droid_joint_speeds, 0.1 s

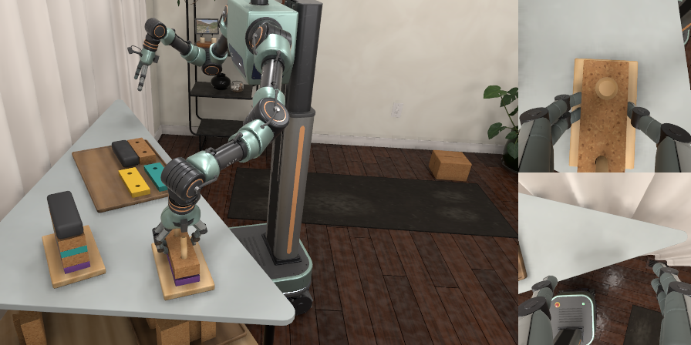R joints 9 40 127 41 -107 113, 469 -337 969, 34 0 -94, 1 -100 0, 126, tips 0 -75 146, 12 74 147, -12 74 147. L joints 22 60 46 69 -96 -31, 407 653 866, 4 -30 -95, -100 -9 -1, 51, tips 0 34 145, 12 -35 147, -12 -35 146. Torso joints 708. Base. Camera 471 1516 1546, -25 -84 -48, -96 26 5

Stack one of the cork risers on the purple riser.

[0.01, -0.02, 0.00, -0.02, -0.02, -0.01, 0.00, 0.000, 0.000, 0.000, 0.000, 0.000, 0.000, 0.000, 0.000, 0.000, 0.02, -0.01, -0.03, -0.02, 0.00, -0.02, 0.71, 0.000, 0.000, 0.000, 0.000, 0.000, 0.000, 0.000, 0.000, 0.000, -0.001, 0.000, 0.000, 0.00]
